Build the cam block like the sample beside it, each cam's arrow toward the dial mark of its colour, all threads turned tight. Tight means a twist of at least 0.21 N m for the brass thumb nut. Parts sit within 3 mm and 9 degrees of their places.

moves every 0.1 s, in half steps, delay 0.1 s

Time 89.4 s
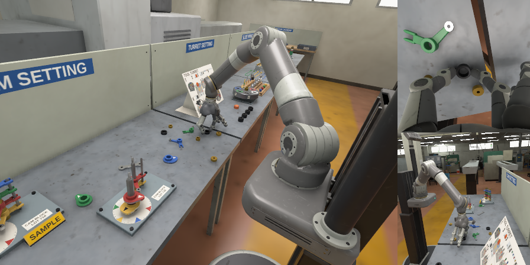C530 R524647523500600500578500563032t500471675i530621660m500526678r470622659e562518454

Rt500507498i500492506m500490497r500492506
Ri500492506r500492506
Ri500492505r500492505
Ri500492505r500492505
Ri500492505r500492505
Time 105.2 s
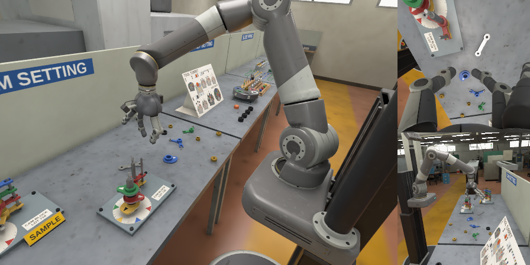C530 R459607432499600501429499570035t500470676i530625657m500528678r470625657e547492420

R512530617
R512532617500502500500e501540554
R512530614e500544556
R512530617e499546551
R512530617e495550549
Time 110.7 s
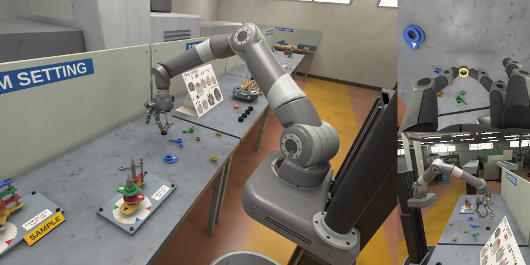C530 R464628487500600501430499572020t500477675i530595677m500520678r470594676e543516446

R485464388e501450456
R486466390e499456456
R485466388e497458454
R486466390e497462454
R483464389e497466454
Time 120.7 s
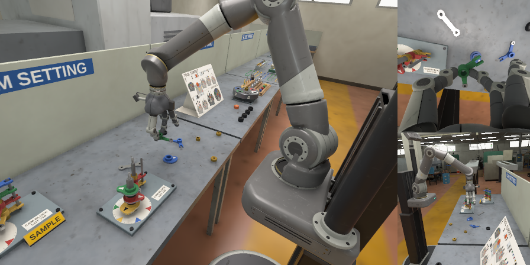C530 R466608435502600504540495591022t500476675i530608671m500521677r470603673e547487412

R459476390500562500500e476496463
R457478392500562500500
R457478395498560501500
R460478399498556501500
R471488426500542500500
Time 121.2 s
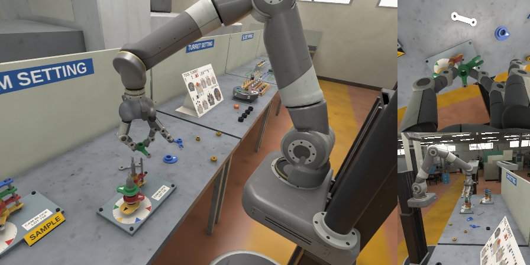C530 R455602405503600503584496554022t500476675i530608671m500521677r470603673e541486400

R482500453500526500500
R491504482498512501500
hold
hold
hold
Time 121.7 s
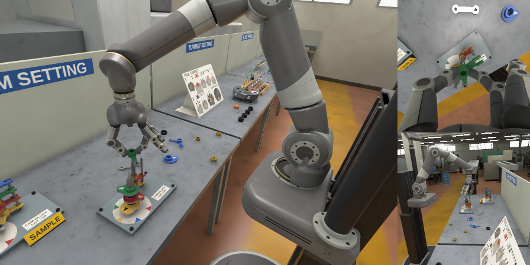C530 R451601396503600502592496539022t500476675i530608671m500521677r470603673e537487396

R500514500496498498500
R498530501492498496500
R498538504495498496500
R500536503
R503532498
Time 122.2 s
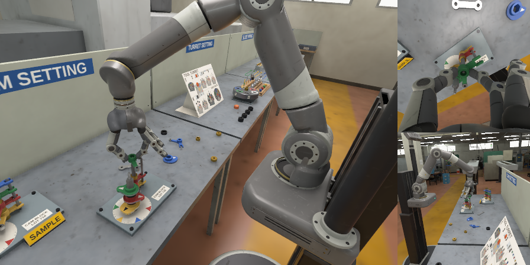C530 R451608396506600498591496540022t500476675i530608671m500521678r470603673e533489399

R502534499e487512513
R500544500
R498552501
R500542500
R500526500t500512496m500481493r500504498
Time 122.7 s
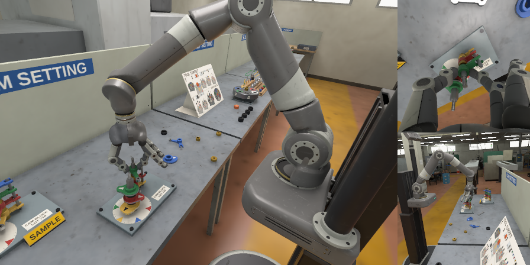C530 R451620396506600498591495540022t500476675i530608671m500521678r470603673e528493401

R500510500t500504499m500493498r500501499
Rt500499500m500501500r500499500
R500498500t500498500m500502500r500499501
Rt500497500m500503500
Rt500496500m500503500
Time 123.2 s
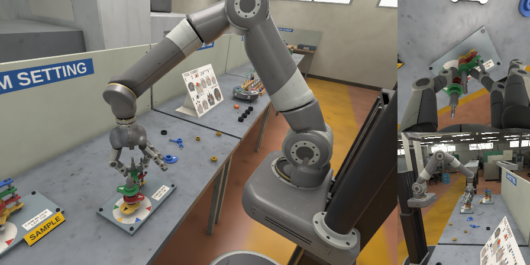C530 R451622396506600498591496540026t500474675i530608671m500524678r470604673e527494402

Rt500496500i500502499m500504500r500502499
Rt500498500i500508495r500509494
R500496500t500499500i500511492r500510493
R502476499t500499500i500508494r500514489
R502454503i500509493m500501500r500510492
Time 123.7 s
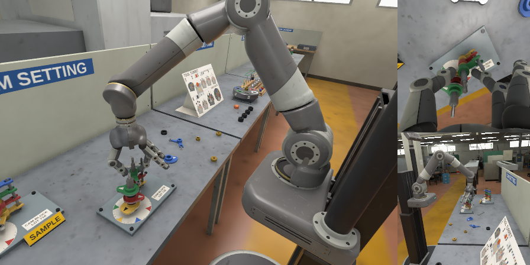C530 R451621396506600498591496540034t500471675i530615665m500528678r470611668e527494402

R503434518i500507494
R504432538t500496500i500507494m500504500r500505496
R506464571500498500500t500494500m500506500r500505496
R508502600r500505496e510508540
R511524613500498500500r500505496e503516550
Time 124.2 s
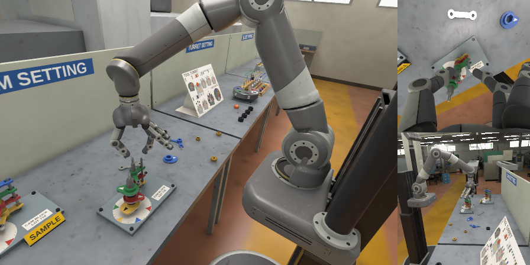C530 R453608407505600499591496541042t500466676i530624658m500532678r470617664e534490401

R511528615500496503500r500505496e502518549
R511528610r500505495e501520547
R511526610501498502500e500524546
R511526613r500504496e500526546
R513528611501498502500r500503497e499528548
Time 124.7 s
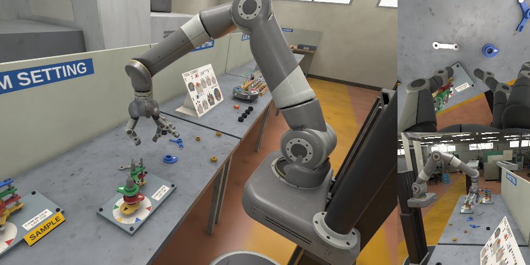C530 R455616439504600498590497544047t500464676i530624657m500534678r470620661e534495415

R513528611502498503500r500503497e501532550
R511526610502498503500e501536550
R511526610501498502500r500503497
R510526611501496502500r500503497
R510526611r500503497
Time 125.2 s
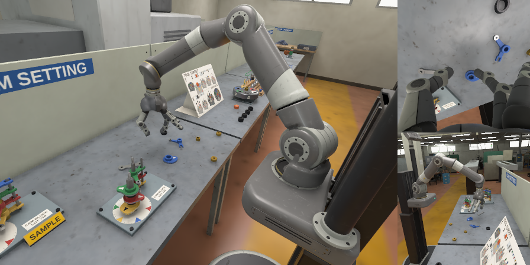C530 R458623470503600499589498546047t500464676i530624657m500534678r470618663e534505429

R511526610502498503500r500503497
R511526610502498503500
R511526610501498502500r500505496e499564551
R510526608501498502500r500506495
R510528601502498503500
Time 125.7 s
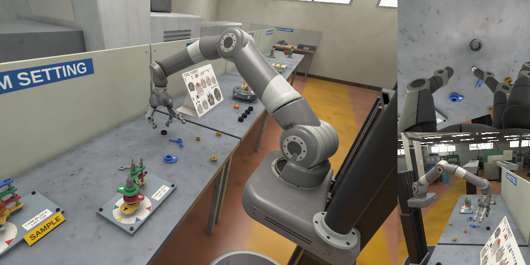C530 R461630500501600499588499548047t500464676i530624657m500534678r470617664e532521443

R506530566r500505496
R503530530r500505496
R500520510r500505496
R500506503r500503497
hold
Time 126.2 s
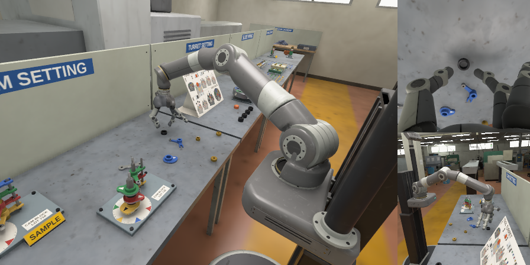C530 R463637513500600500587500549047t500464676i530624657m500534678r470623659e531534450

hold
R500514500
R502532499
R500540497
R499538498t500504500m500495500
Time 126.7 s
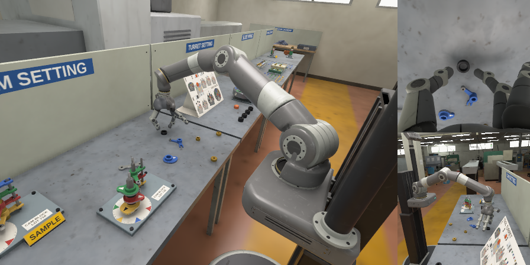C530 R463642513500600500587500549047t500464676i530624657m500534678r470624657e530536450

R499530498t500511500m500487500
R500522500t500511500
Rt500501500m500498499
Rt500502499i500499501m500495498r500498502
R499504498t500504498i500495504m500490496r500493506
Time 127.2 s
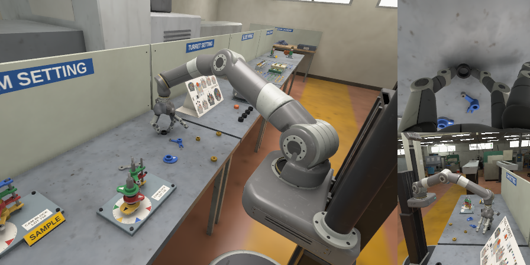C530 R463647513500600500587500549033t500470676i530624657m500527679r470624657e529539451

Rt500506498i500491508m500489496
Rt500507499m500489497r500492506
Ri500492506r500492506
Ri500492506r500492506
Rt500506498i500492506r500492505
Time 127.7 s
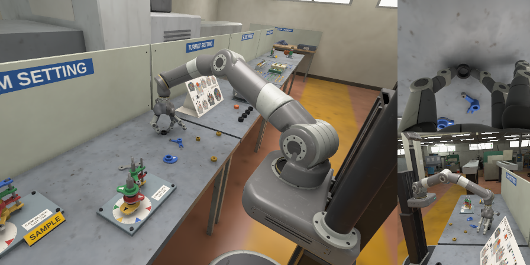C530 R462648513500600500587500549031t500471676i530614666m500526678r470614666e529539451

Ri500492505r500492505
Ri500497502r500492505
R502500499r500492505
R500494500i500498501r500492504
R500486500
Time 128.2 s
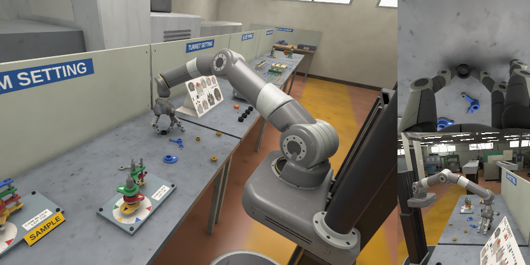C530 R463648513500600500587500549031t500471675i530608670m500525678r470602673e529539451

R500478500
R501468494i500497501r500496501
R499448476500498500500e514456489
R496430452i500497502
R495434421i500495502
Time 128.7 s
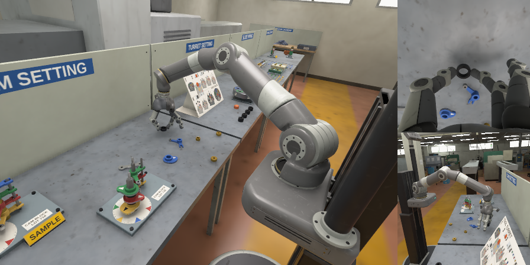C530 R462638509500600500587500549031t500471675i530602673m500525678r470594676e531533450

R494452394500498500500
R493462382499498498500i500498501
R493462382499498498500i500497501
R493462382e514438449
R494462384499498498500
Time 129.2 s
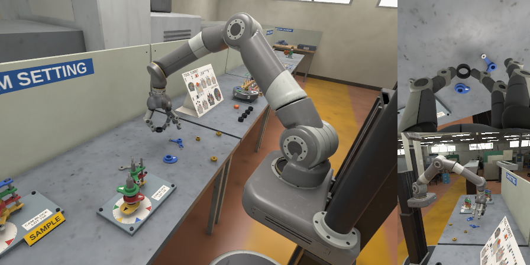C530 R460625479500600501586500551031t500471675i530596676m500525678r470594676e535510436

R492460385499496498500
R491460383
R491462380497498500500
R493462382497498500500
R492462385e512466450
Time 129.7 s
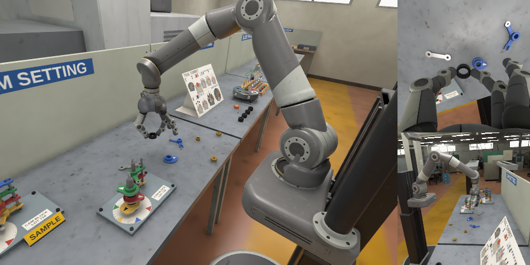C530 R459615447500600501585500552031t500471675i530594676m500525678r470594676e538496420

R491462383499498498500e512470453
R492462385499496498500e511474451
R494462384
R494462384
R491462383500498500500
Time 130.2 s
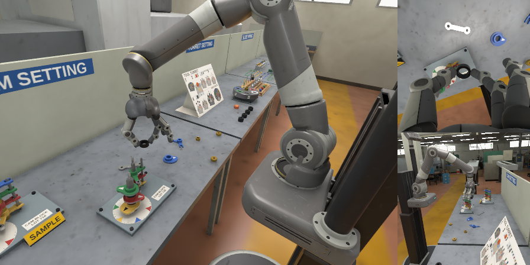C530 R457604414500600501584500554031t500471675i530594676m500525678r470594676e542487405

R491464383
R492466385497496500500
R494478391
R493494402e488500481
R495522438
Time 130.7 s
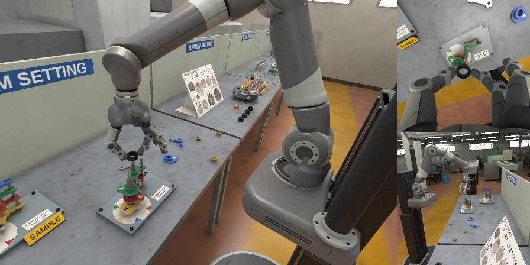C530 R455596383500600500583500556031t500471675i530594676m500525678r470594676e543483393

R499540476
R499528496
R500508500
hold
hold
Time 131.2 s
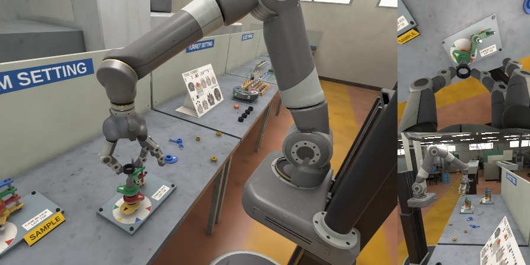C530 R454602377500600500583500556031t500471675i530594676m500525678r470594676e539485392

hold
hold
R500518500
R498534501
R498540501501498502500
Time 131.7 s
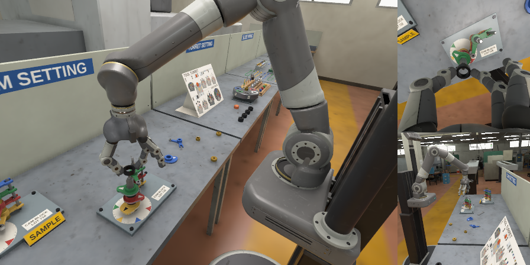C530 R454605377500600500583500556031t500471675i530594676m500525678r470594676e538485393

R500540500
R503540500500500500500
R500538500
R500534500
R500526500t500505499m500493498
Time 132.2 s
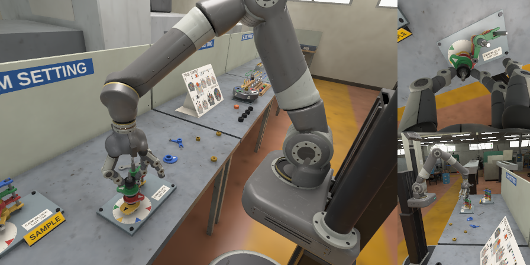C530 R454616377500600500582500557031t500471675i530594676m500525678r470594676e533488394

Rt500502500m500498500
Rt500499500m500501500
Rt500498500m500502500
Rt500496500m500503500
Rt500496500m500504500
Ri500506497m500504500r500506498
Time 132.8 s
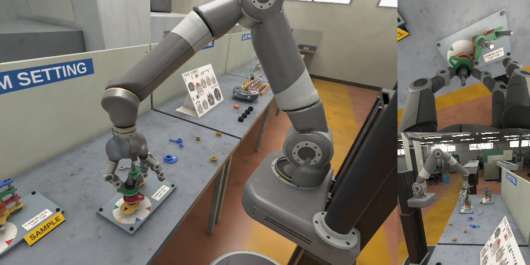C530 R454618377500600500583500556037t500468676i530594676m500528678r470594676e531489395

Ri500516491m500503500r500518491
R501496502i500517491m500502500r500520489
R500474500i500516490r500518488
R501450502t500498500i500514490m500502500r500514489e527486499
R503424510500496500500i500512491m500502500r500510492e542478498
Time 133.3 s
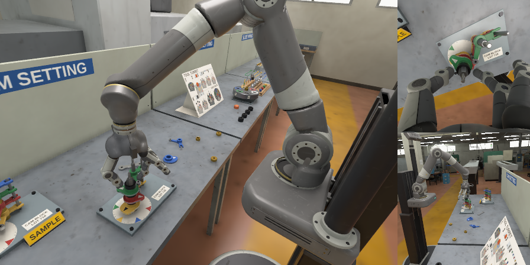C530 R454614377500600500582500557043t500466676i530613666m500532678r470616664e532488394

R508412527499490498500i500509493r500507495e549474495
R517428555498480497500e548478506
R525456585498470497500r500501499e539486521
R530490608496462495500i500501499
R532518614496460495500r500502498
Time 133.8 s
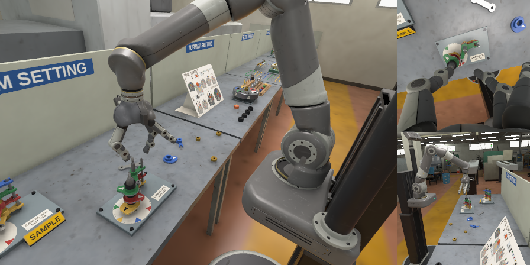C530 R458597392501600499571500571046t500464676i530624658m500534678r470623659e544483395

R531532612498460494500r500504496
R533532611498458494500r500504496
R533530611498458494500
R534532613498460494500r500504496e503522556
R531534610501460494500r500503497e502526559
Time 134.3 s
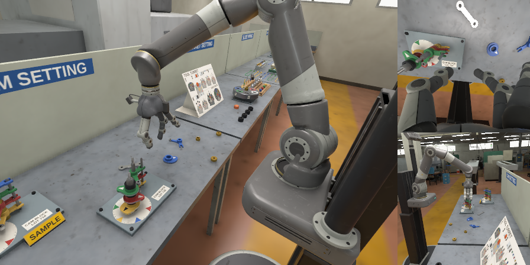C530 R467605423507600497538500593046t500464676i530625657m500534678r470622660e546486408

R529538606501462494500
R528554595501466494500
R525570582500470497500
R517586558502478499500
R511590537502488499500
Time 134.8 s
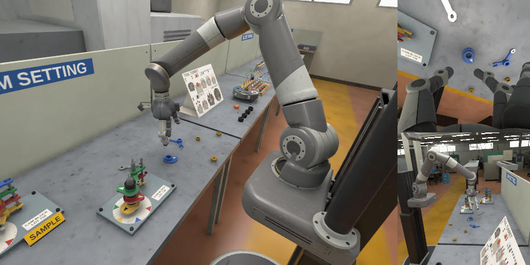C530 R475620449512599499506500600046t500464676i530625657m500534678r470621660e545495424

R504578515502494499500r500503497
R501556504503498500500
R500528500
Rr500503497
R499500498
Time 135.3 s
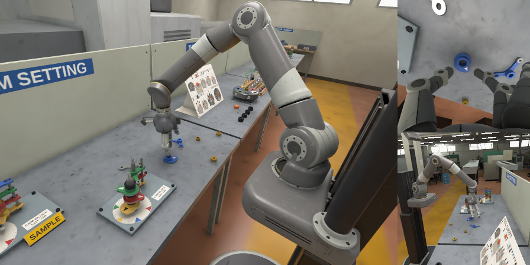C530 R476636453512599501501499600046t500464676i530625657m500534678r470620661e539503431

hold
R502502499r500503497e503504508
R502514499
R499530498r500503497
R498538497r500503497
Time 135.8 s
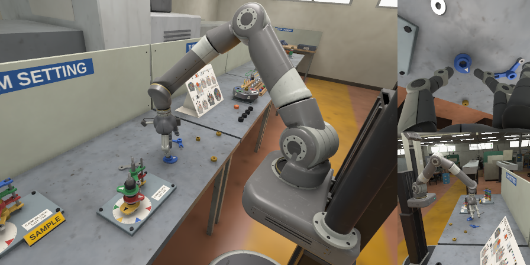C530 R476638453512599501501499600046t500464676i530625657m500534678r470618663e539504432

R499538498t500504500m500495500r500507494
R500530500t500512500m500488500
R500522500m500488500
R500512500t500502500m500497499
Rt500506498i500496503m500488496r500499500
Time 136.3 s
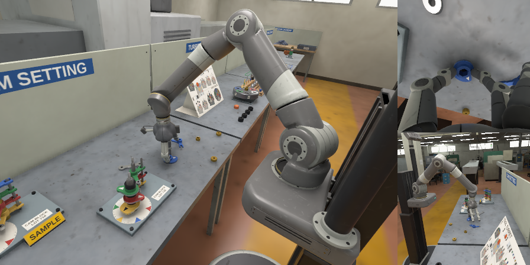C530 R475646452512599501501499600032t500471676i530625657m500527679r470623659e535508434

Rt500513495i500493506m500478491r500496504
Rt500518494i500493506m500472489r500492506
Ri500492506r500492506
Rt500518494i500492506m500471489r500492506
Ri500492506r500492505
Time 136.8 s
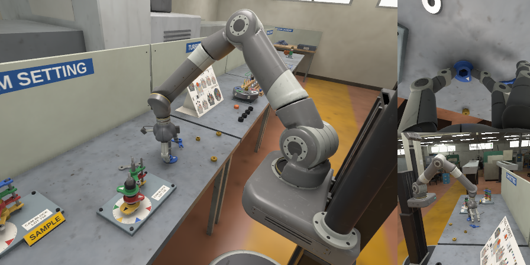C530 R475646452512599501501498600032t500472675i530615664m500526678r470614666e535508434

Ri500492505r500492505
Ri500492505r500494504
Ri500492505r500493504
Ri500492505
R500496500
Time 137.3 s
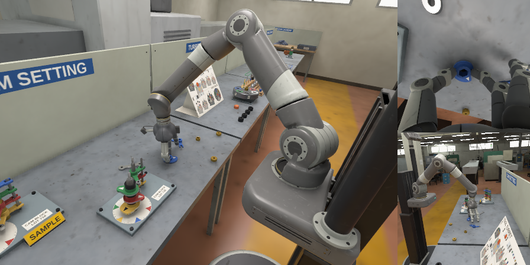C530 R475646452512599501501498600031t500472675i530604672m500526678r470603673e535508434

R500488500r500497501
R501478502i500499500m500471488r500497501
R502466499r500497501
R500442497i500499500r500496502
R499414496500502500500i500497501
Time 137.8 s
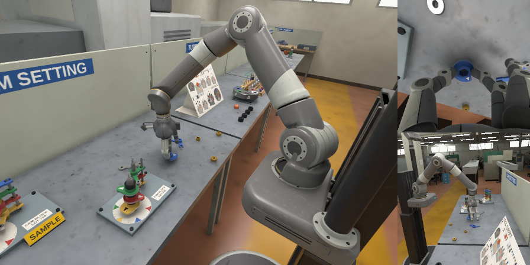C530 R476641452512599501501499600031t500472675i530599675m500527679r470597675e537506433

R496398485500508500500e533456467
R492398470499516498500i500497501
R485408451499528498500
R478418429500540500500
R472436408500550500500
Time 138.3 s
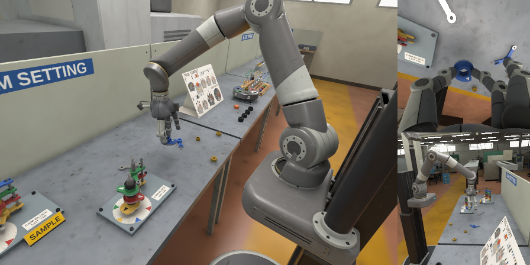C530 R473615444512599499518499598031t500472675i530595676m500527679r470595676e545494422

R469452398499558498500
R467462392497562500500e494482456
R468466389498562501500e496484458
R469466388500562500500e496484455
R469468388500564500500
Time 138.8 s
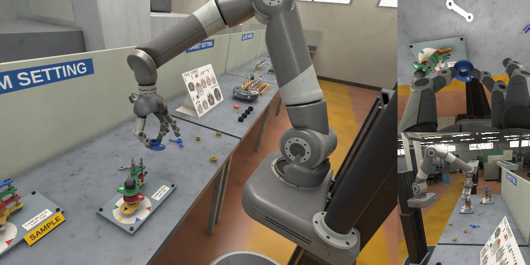C530 R465603415509599493568499573031t500472675i530595676m500527679r470595677e544487408

R467468389498564501500
R467468389497564500500
R470476392497560500500
R472492401498556501500
R483516435500536500500
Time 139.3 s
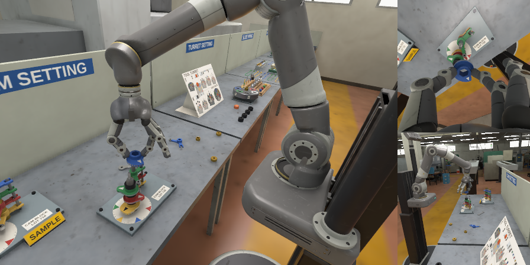C530 R456595384504599489598499522031t500472675i530595676m500527679r470595677e542484395

R492534473500516500500
R498526497
R501508502
hold
hold
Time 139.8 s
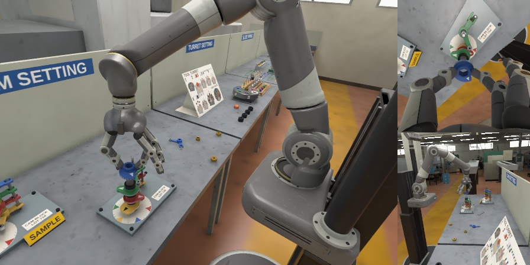C530 R454600378502599488600499510031t500472675i530595676m500527679r470595677e539485393

R498512501
R498526501500502500500e487508513
R500534500t500516495m500470487
R501536502
R500532500
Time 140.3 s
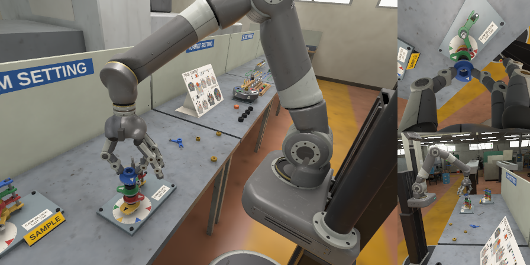C530 R454607378502599488600499509031t500472675i530595676m500527679r470595677e537486394

R500526500
R501522502
R502518499t500512496m500477491
R502510499t500504499m500492498
R502500499t500499500m500501500
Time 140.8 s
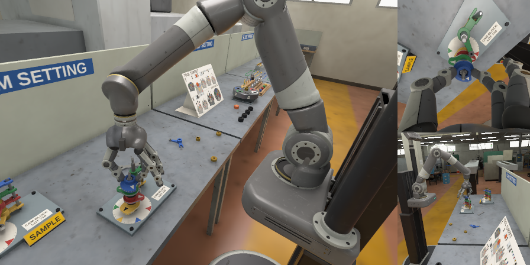C530 R454613378502599488600499509031t500472675i530595676m500527679r470595677e533488396

Rt500498500m500503500
Rt500497500m500504500
Rt500496500m500505500
Rt500495500i500514492m500505500r500515492
Ri500520489m500503500r500522487
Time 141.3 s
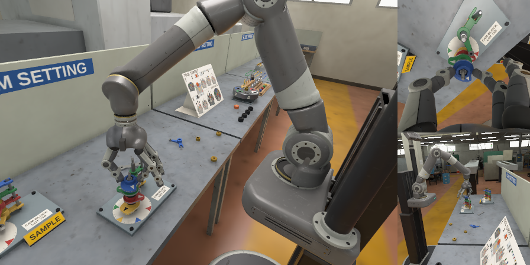C530 R454613377502599488600499509040t500468676i530595676m500531679r470595676e533488396

R500496500t500498500i500520488r500522486
R501474502i500517488r500514490
R502450506t500504500i500512490m500496499r500511491
R509428521t500504499i500507494m500492498r500506495
R520424543500502500500t500503500i500504497m500496499r500504496
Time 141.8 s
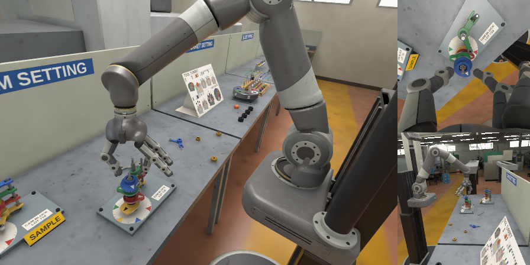C530 R454606378502599488600499509042t500466676i530622659m500531678r470622660e536486394

R533454573502504499500t500505499i500501500m500493498r500500499
R544494597503504500500t500510498i500494505m500486496r500494505
R549522606503504500500t500501500i500499500m500498500r500501499e530494522
R550532608502506499500t500498501i500502498m500506502r500503498e522500529
R549534606503506500500i500503497e515502526
